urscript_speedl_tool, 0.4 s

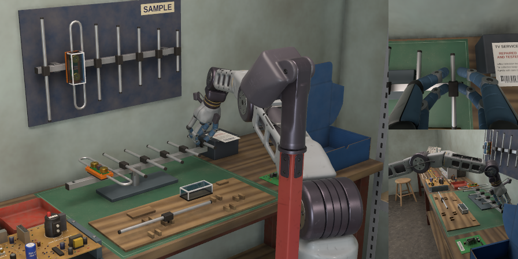R 16 692 2044, -28 90 34, 78 0 62, 14, tips 18 -15 146, 18 15 146, -18 15 146, -18 -16 146. Base. Camera 806, 0 31 95, 100 0 0

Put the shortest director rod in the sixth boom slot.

speedl(in_tool([-0.004, 0.000, 0.009, 0.00, 0.00, 0.00]), a=5)
rq_move(225)
set_thumb([0.000, 0.000, 0.000])
set_index([0.000, 0.000, 0.000])
set_middle([0.000, 0.000, 0.000])
set_ring([0.000, 0.003, 0.001])
set_base([0.000, 0.000, 0.000])
